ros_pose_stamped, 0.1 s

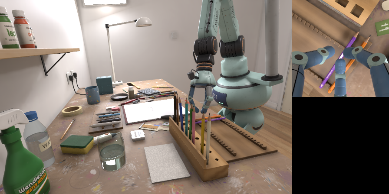R 363 367 75, 24 34 -91, 7 -94 -33, 15, tips 0 -19 147, 12 7 147, -12 7 147. Base. Camera 669 903 328, -16 -94 -30, -98 19 -7
pose: {position: {x: 0.3633, y: 0.3674, z: 0.0745}, orientation: {x: -0.977, y: -0.013, z: -0.123, w: 0.172}}
gripper: {position: 0.0147}
thumb: {thumb_x: 0.0000, thumb_y: -0.0191, thumb_z: 0.1468}
index: {index_x: 0.0117, index_y: 0.0072, index_z: 0.1467}
middle: {middle_x: -0.0115, middle_y: 0.0067, middle_z: 0.1468}
base: {forward: 0.0000, left: 0.0000, turn_left: 0.000}

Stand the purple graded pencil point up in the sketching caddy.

pose: {position: {x: 0.3505, y: 0.3659, z: 0.0666}, orientation: {x: -0.997, y: -0.008, z: -0.038, w: 0.064}}
thumb: {thumb_x: 0.0000, thumb_y: -0.0191, thumb_z: 0.1463}
base: {forward: 0.0001, left: 0.0000, turn_left: 0.000}
